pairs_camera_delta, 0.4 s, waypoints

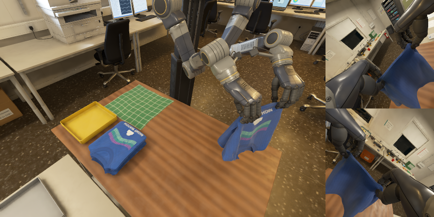R 278 26 542, 15 83 54, 67 32 -67, 3, tips 15 42 122, 22 60 125, 4 60 124, -12 56 122, -28 57 109. L 423 -17 590, 1 87 50, -9 -49 87, 3, tips 17 -41 123, 21 -60 125, 4 -58 125, -12 -54 122, -28 -55 109. Base. Camera 1514, 1 -73 -68

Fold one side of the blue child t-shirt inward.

R: position x=+0 y=-6 z=+1 rotation rx=-1.1 ry=+4.1 rz=+2.9 grip=-3 thumb thumb_x=+2 thumb_y=+9 thumb_z=-3 index index_x=-1 index_y=-9 index_z=-3 middle middle_x=+0 middle_y=-3 middle_z=-1 ring ring_x=+0 ring_y=+0 ring_z=+0 little little_x=+0 little_y=+0 little_z=+0 | L: position x=+5 y=+3 z=-8 rotation rx=-1.0 ry=+3.5 rz=+3.6 grip=-3 thumb thumb_x=-1 thumb_y=-10 thumb_z=-4 index index_x=+0 index_y=+9 index_z=-3 middle middle_x=+0 middle_y=+3 middle_z=-1 ring ring_x=+0 ring_y=+0 ring_z=+0 little little_x=+0 little_y=+0 little_z=+0 | base forward=+0 left=+0 turn_left=+0.0
